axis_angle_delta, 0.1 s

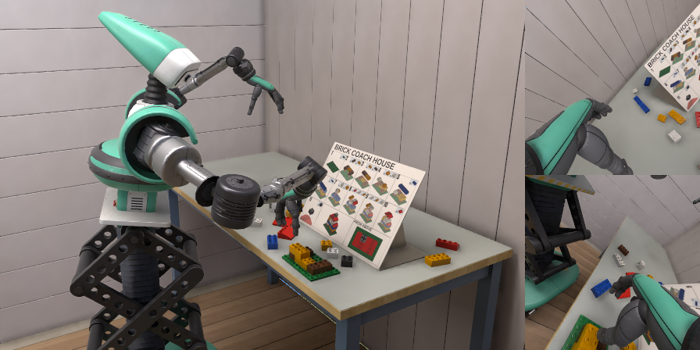R 409 -145 852, 1 0 -100, -24 97 -1, 65, tips 15 7 125, 23 87 125, 7 87 125, -10 40 65, -21 39 59. L 448 312 1113, 0 0 -100, -100 -1 0, 96, tips 15 12 123, 21 -106 124, 4 -106 125, -13 -107 122, -28 -104 102. Base. Camera 49 -1446 1426, 20 93 -30, 98 -22 -1

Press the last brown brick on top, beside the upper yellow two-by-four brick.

right position: -1.7 6.2 0.5; rotation: 0.29 0.13 -0.95 1.8; gripper: 6.6; thumb: 0.0 -0.1 0.0; index: 0.0 0.0 0.0; middle: 0.0 0.1 0.0; ring: 0.0 0.0 0.1; little: 0.0 0.0 0.0
left position: 0.0 0.0 0.0
base: 0.0 0.0 0.0
